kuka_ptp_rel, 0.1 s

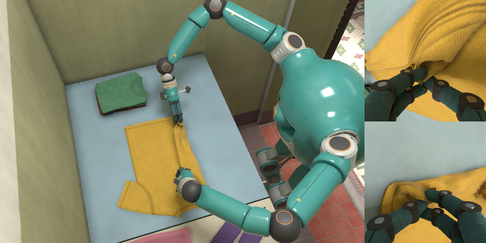R joints 130 67 -127 89 -18 48 87, 540 -158 41, -7 60 -80, -11 79 60, 0, tips 0 -5 144, 12 7 147, -12 -4 142. L joints 108 66 -90 89 -53 48 96, 578 104 44, 6 -60 -80, 43 74 -52, 0, tips 0 7 145, 12 -5 147, -12 -4 146. Torso joints 397. Base. Camera 668 690 1340, -10 -54 -84, -98 20 -2

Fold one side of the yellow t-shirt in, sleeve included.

R: PTP_REL {A1 -0.04, A2 0.02, A3 0.01, A4 -0.06, A5 0.00, A6 0.06, A7 -0.05}
R: SET_thumb({thumb_x 0.0, thumb_y -5.1, thumb_z 2.9})
R: SET_index({index_x 0.0, index_y 5.2, index_z 2.5})
R: SET_middle({middle_x 0.0, middle_y 4.7, middle_z 2.1})
L: PTP_REL {A1 -0.08, A2 -0.03, A3 0.07, A4 -0.25, A5 0.10, A6 0.14, A7 -0.22}
L: SET_thumb({thumb_x 0.0, thumb_y 5.4, thumb_z 3.6})
L: SET_index({index_x 0.0, index_y -4.9, index_z 2.8})
L: SET_middle({middle_x 0.0, middle_y -5.6, middle_z 2.6})
